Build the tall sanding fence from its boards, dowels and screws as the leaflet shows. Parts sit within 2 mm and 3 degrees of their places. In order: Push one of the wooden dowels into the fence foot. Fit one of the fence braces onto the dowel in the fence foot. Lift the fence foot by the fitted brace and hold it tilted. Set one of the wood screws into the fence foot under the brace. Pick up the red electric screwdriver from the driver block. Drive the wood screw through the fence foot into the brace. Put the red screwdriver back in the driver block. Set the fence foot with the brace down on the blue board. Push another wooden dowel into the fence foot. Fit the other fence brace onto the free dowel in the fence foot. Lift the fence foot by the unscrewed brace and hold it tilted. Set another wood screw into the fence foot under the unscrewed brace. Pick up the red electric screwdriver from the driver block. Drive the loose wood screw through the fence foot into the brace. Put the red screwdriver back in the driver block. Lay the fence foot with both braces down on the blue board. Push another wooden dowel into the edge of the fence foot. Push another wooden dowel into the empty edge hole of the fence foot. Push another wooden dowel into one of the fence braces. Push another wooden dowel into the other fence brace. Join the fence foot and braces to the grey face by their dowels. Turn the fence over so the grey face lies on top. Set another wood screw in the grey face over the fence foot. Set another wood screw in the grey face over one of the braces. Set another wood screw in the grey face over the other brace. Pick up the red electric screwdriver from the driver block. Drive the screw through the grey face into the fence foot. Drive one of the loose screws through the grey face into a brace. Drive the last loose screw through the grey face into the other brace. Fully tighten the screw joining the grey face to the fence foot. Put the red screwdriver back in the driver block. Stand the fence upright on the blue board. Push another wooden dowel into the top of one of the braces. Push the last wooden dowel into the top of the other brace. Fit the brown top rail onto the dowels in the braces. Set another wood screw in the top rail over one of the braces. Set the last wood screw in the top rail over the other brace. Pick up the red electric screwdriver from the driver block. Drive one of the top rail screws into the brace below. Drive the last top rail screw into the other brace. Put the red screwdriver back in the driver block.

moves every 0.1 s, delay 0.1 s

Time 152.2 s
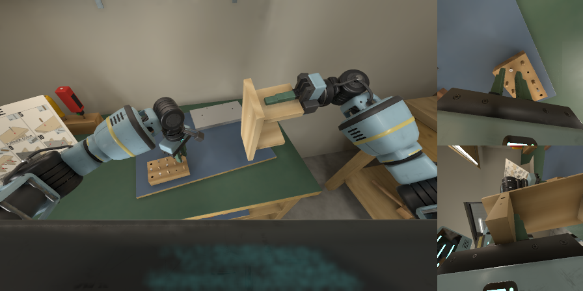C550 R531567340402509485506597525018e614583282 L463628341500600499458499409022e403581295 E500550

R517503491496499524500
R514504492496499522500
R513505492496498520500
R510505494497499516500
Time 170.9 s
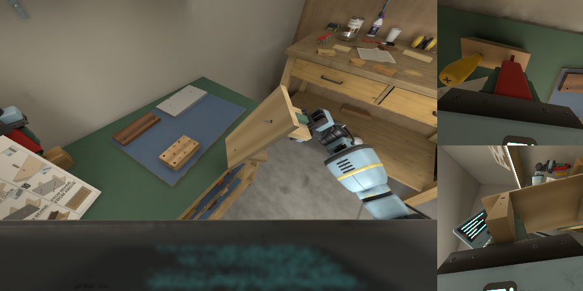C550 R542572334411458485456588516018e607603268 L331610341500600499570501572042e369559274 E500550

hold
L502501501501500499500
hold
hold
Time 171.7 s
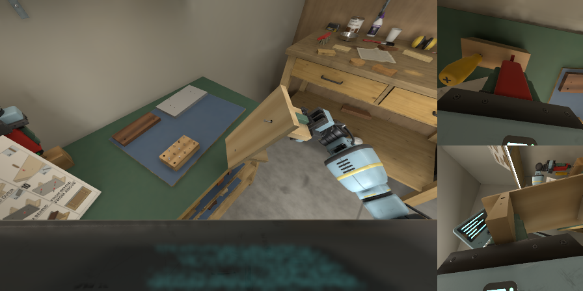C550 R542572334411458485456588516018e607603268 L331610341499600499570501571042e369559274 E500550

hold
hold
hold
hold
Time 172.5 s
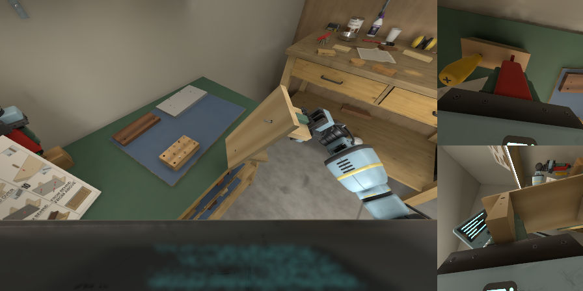C550 R542572334411458485456588516018e607603268 L331610341499600499570502571042e369559274 E500550

hold
hold
hold
hold
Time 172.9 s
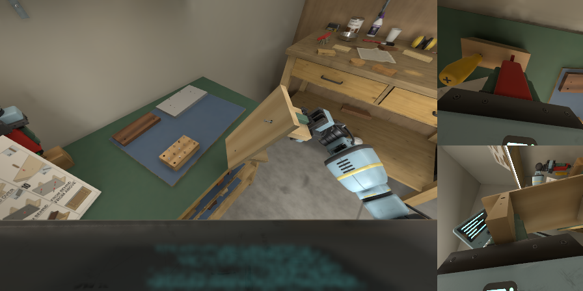C550 R542572334411458485456588516018e607603268 L331610341499600499570501571042e369559274 E500550

hold
L501486501
L501470501e498485500
L501460501e497481501
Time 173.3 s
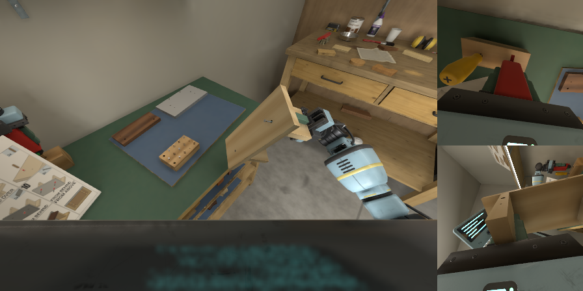C550 R542572334411458485456588516018e607603267 L332609340499600498570502571042e369559274 E500550

L503460500e498483501
L512464501501505498500
L523466503502511495500
L539480504502518492500
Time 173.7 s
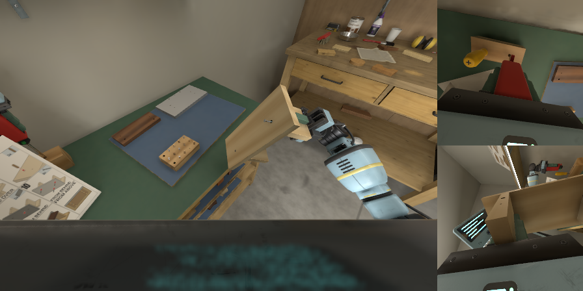C550 R542572334411458485456588516018e607603268 L334593341501600499572500569042e368552274 E500550

L552494505503523490500
L557501506504526489500
L558501506506527488500
L559500505507527488500e499510496
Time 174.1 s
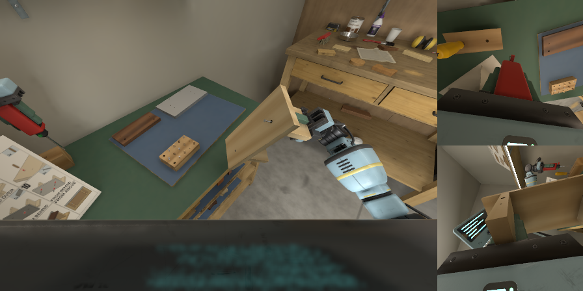C550 R542572334411458485456588516018e607603268 L354588344514599502589487543042e367555272 E500550

L559500503508526489500e500509497
L558497501509526490500e500510497
L558493498510525490500e500510497
L557491493510524490500e499509496
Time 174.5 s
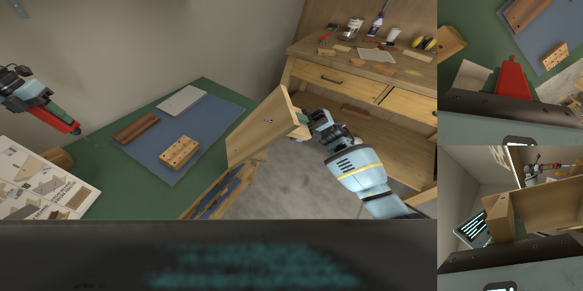C550 R542572334411458484456588516018e607603268 L379588346530595505595469503042e367559270 E500550

L556485490511523490500
L553483486512521491500
L553481484512520491500
L552479483513520492500
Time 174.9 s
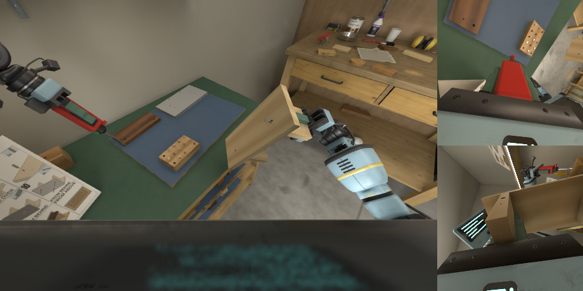C550 R542572334411458485456588516018e607603267 L403582342545589507585460466042e366563268 E500550

L552480482513519492500
L551480482514518492500
L552479482514518492500
L552478483515518492500
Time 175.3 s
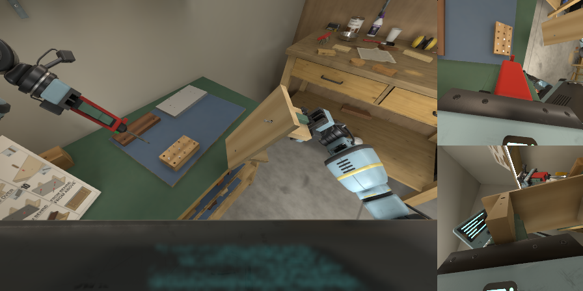C550 R542572334411458485456588516018e607603267 L425574335556582510567462436042e367566268 E500550

L552479483516518492500
L551479483516517492500
L551479482517516493500
L551479482517515493500
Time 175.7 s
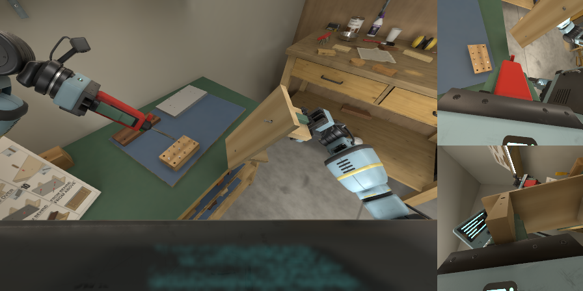C550 R542572334411458485456588516018e607603267 L447566327568573512543474414042e371570272 E500550

L551479482518515493500e518506518
L550478483519515493500
L550478484520515493500
L548479487523516492500
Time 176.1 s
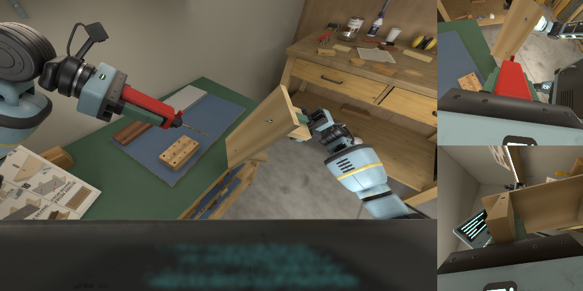C550 R542572334411458485456588516018e606603268 L469557321577562514521496402042e379573281 E500550

L545480492526516491500
L538485501527514491500
L530493509524512493500
L517498508515507496500
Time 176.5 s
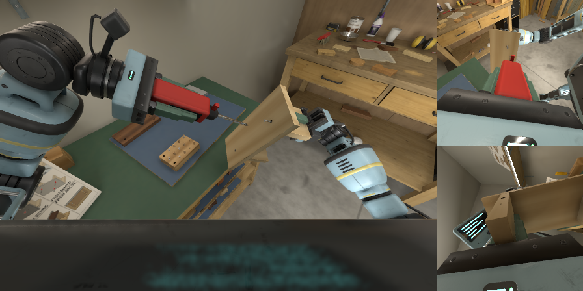C550 R542572334411458485456588516018e606603268 L489549318587547516500531405042e391577289 E500550

L506500503505502498500
L500500500
hold
hold
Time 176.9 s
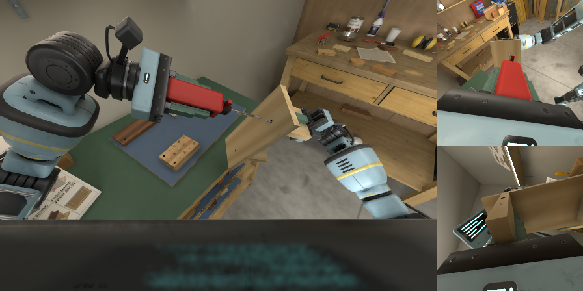C550 R542572334411458485456588516018e606603268 L493549320589542516496543410042e394580290 E500550

hold
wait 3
L504503501499499500500
L508507502498499499500
L509506502498499499500
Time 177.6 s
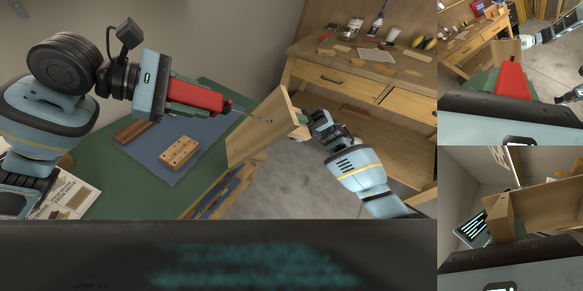C550 R542572334411458485456588516018e607603268 L494550321589542516496543410042e395580290 E500550

L506503501
L503501500
hold
hold
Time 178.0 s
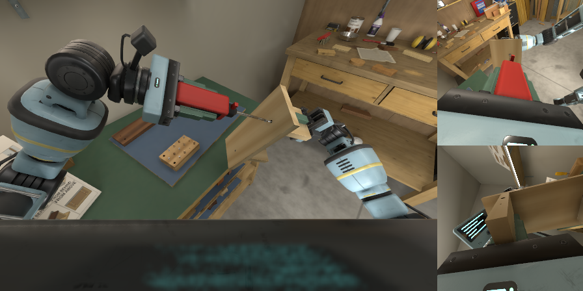C550 R542572334410458485456588516018e606603268 L497552321589542516497541409042e396581291 E500550

L499500500
hold
L499500499500500501500
hold
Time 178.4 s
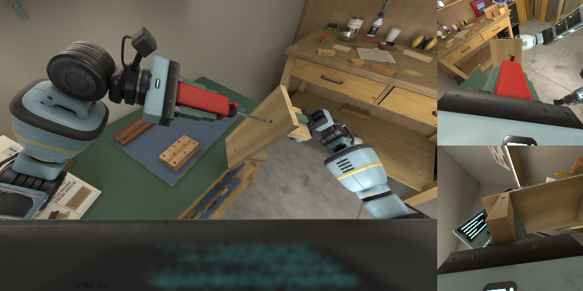C550 R542572334410458485456588516018e606603268 L497552321589542516497541409042e396582290 E500550

hold
hold
L500500500
hold
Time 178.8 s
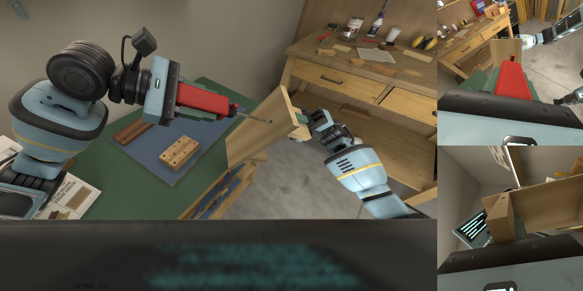C550 R542572334410458485456588516018e607603268 L497552321589542516497541409042e396582291 E500550

L499500500
L499500500
hold
hold
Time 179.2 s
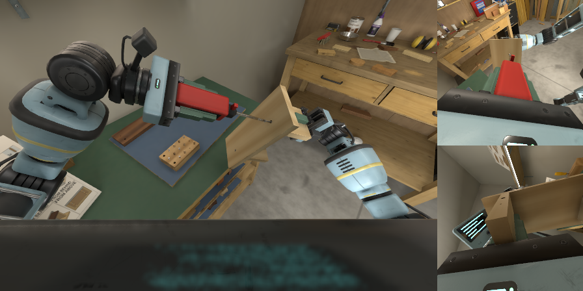C550 R542572334410458485456588516018e607603268 L496553321589542516497541409042e396582291 E500550

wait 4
L499501499
hold
L499501499499500502500
hold
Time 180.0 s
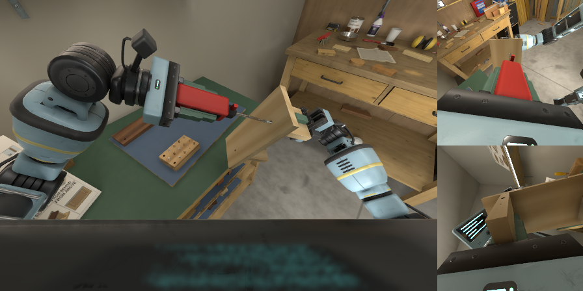C550 R542572334410459485456589516018e607603268 L496553321590542516497541409042e396582290 E500550

hold
L499501500500500501500
hold
hold
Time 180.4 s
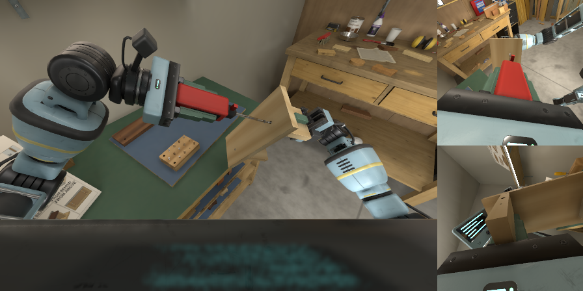C550 R542572334410459485457589516018e607603268 L496553321589542516497541409042e396582290 E500550

hold
L502499499
L504499499500499502500
L505500500
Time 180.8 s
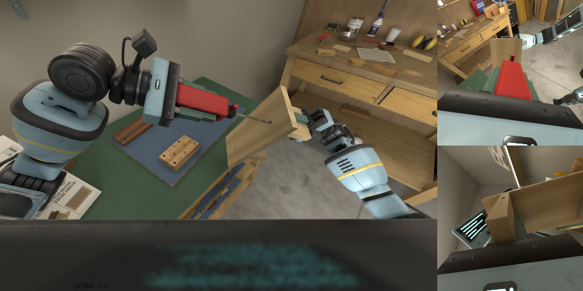C550 R542572334410459485457589516018e607603268 L497553321589542516497540409042e396582290 E500550

L507502500
L508504501
L509505501
L510506501
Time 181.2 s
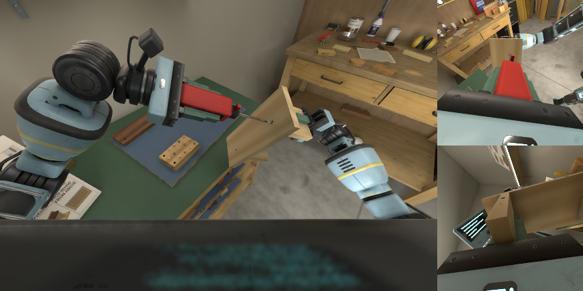C550 R543573334410459484456589516018e607603268 L498553322589543516497541409042e398581292 E500550

L512506501
L511505501
hold
L508506500
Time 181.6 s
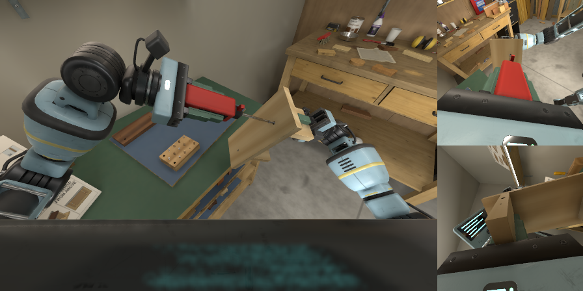C550 R544573335410459484457589516018e607602268 L500554322589543516497540409042e399582292 E500550

L509506500
hold
L509506501
L509506501
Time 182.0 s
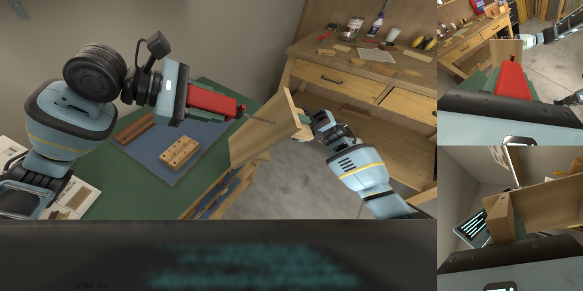C550 R544573335410459484457589516018e607602268 L501554322589543516497540409042e399582292 E500550

hold
L509506500
L509506501
L509506501
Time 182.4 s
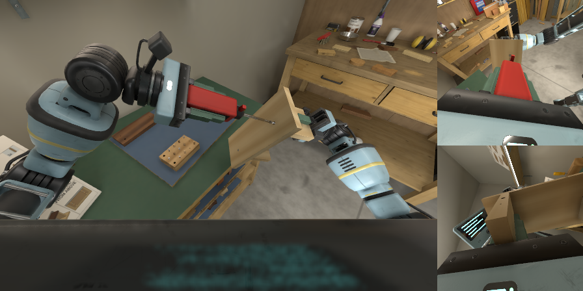C550 R544573335410459484457589517018e607602268 L501554322589543516497540408042e400582292 E500550

L509506501
L510506500
hold
hold
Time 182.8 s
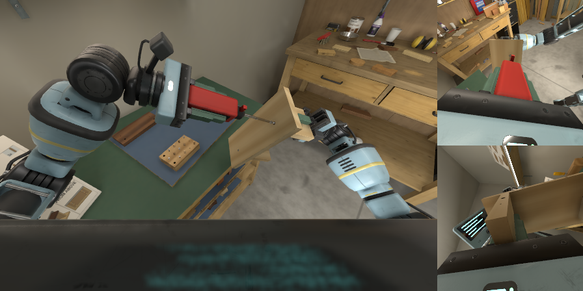C550 R544573335410459484457589517018e607602268 L501554322589543516497540408042e400582292 E500550

hold
L508506501
hold
L509506501
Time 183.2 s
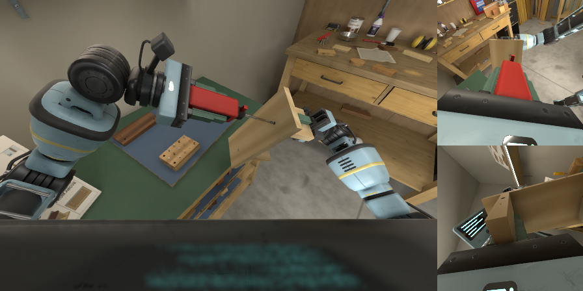C550 R544573335410459484457589517018e607602268 L502555322589543516497540408042e400582293 E500550

hold
L510506501
L510506501
L510506501
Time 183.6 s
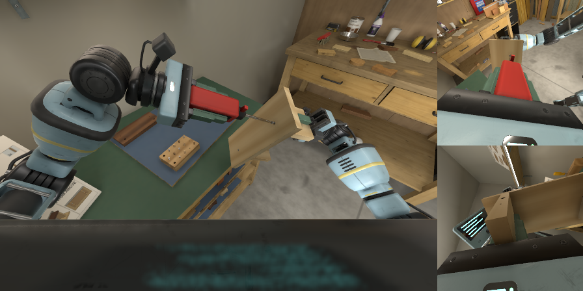C550 R544573335410459484457589517018e607602268 L502555322589543516497540408042e401582293 E500550

L510506501
L510506501
L511507501
hold
